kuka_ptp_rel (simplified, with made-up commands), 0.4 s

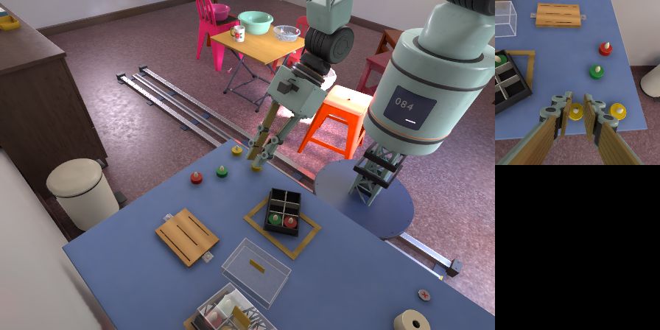R joints 25 53 144 -10 -50 -6, 623 -227 51, 54 -11 -83, -18 -98 1, 22. Torso joints 156. Camera 1066 104 588, -54 -44 -72, -68 73 6

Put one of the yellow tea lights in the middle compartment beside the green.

PTP_REL {A1 0.03, A2 0.40, A3 -0.11, A4 0.03, A5 -0.27, A6 -0.08}
